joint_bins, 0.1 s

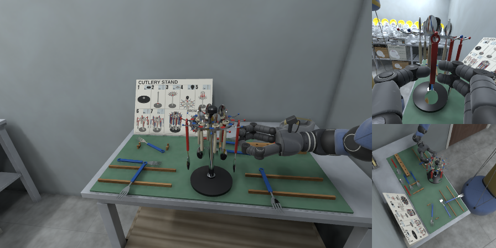R joints 55 67 -108 81 22 73 148, 608 -393 182, 2 100 -4, 100 -2 1, 13, tips 0 -19 159, 15 17 160, -15 17 160. Torso joints 894. Base. Camera 76 -320 504, 88 16 -44, 15 -99 -5

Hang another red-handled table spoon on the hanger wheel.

128 128 129 127 128 129 128 23 128 128 128 128 128 128 128 128 128 128 128 128 128
